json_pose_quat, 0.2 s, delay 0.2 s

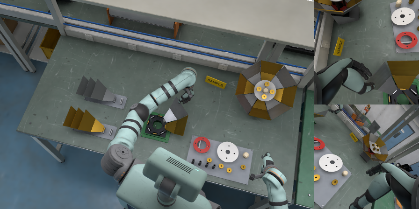R 393 -295 202, 0 0 -100, 97 25 0, 81, tips 13 -10 103, 17 85 106, 3 88 105. L 521 190 154, -56 29 -77, -65 42 63, 16, tips 12 -25 104, 20 -53 105, 6 -54 105. Base. Camera -157 -80 1718, 35 22 -91, 50 -87 -1
{"right": {"position": [0.393, -0.295, 0.202], "rotation": [0.000, 0.611, 0.791, 0.001], "gripper": 0.081, "thumb": [0.013, -0.010, 0.103], "index": [0.017, 0.085, 0.106], "middle": [0.003, 0.088, 0.105]}, "left": {"position": [0.521, 0.190, 0.154], "rotation": [0.187, 0.461, -0.821, -0.280], "gripper": 0.016, "thumb": [0.012, -0.025, 0.104], "index": [0.020, -0.053, 0.105], "middle": [0.006, -0.054, 0.105]}, "base": [0.000, 0.000, 0.000]}

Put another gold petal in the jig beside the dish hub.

{"right": {"position": [0.393, -0.294, 0.202], "rotation": [0.001, 0.611, 0.791, 0.000], "thumb": [0.012, -0.010, 0.103], "index": [0.017, 0.088, 0.105]}, "left": {"position": [0.469, 0.255, 0.176], "rotation": [0.213, 0.601, -0.736, -0.227], "gripper": 0.015, "thumb": [0.012, -0.026, 0.104], "middle": [0.006, -0.053, 0.105]}}
